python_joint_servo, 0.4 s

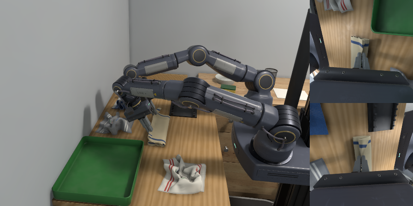R joints -15 73 -4 35 -7 105 -71, 555 -64 55, -49 1 -87, -87 1 49, 2. L joints -5 73 25 37 -32 108 -66, 557 86 54, -49 0 -87, 87 -1 -49, 2. Torso joints 485. Base. Camera 418 1105 706, 10 -88 -46, -99 -13 2
right.servo_j([-0.256, 1.267, -0.062, 0.617, -0.126, 1.838, -1.248])
right.gripper.move(0.002)
left.servo_j([-0.083, 1.271, 0.430, 0.643, -0.553, 1.884, -1.147])
left.gripper.move(0.002)
torso.move(0.485)
base.move(0.000, 0.000, 0.000)

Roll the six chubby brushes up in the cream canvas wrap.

right.servo_j([-0.253, 1.291, -0.062, 0.580, -0.126, 1.857, -1.251])
right.gripper.move(0.000)
left.servo_j([-0.088, 1.292, 0.425, 0.608, -0.556, 1.901, -1.158])
left.gripper.move(0.000)
